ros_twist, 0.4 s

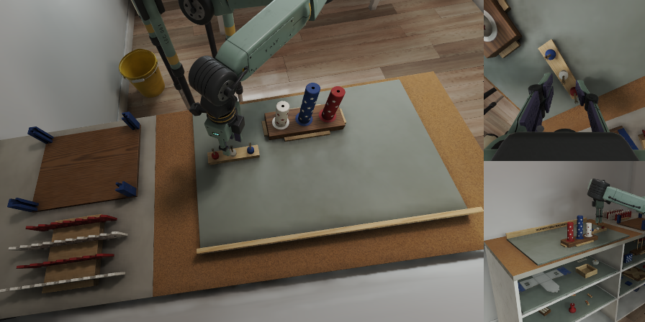R 636 -168 105, 0 0 -100, 56 -83 0, 41. Base. Camera 935 -267 682, -37 15 -92, 54 84 -8

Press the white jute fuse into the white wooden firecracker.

twist: {linear: {x: -0.001, y: 0.000, z: -0.037}, angular: {x: 0.00, y: 0.00, z: 0.00}}
gripper: {position: 0.032}
cmd_vel: {linear: {x: 0.000, y: 0.000}, angular: {z: 0.000}}
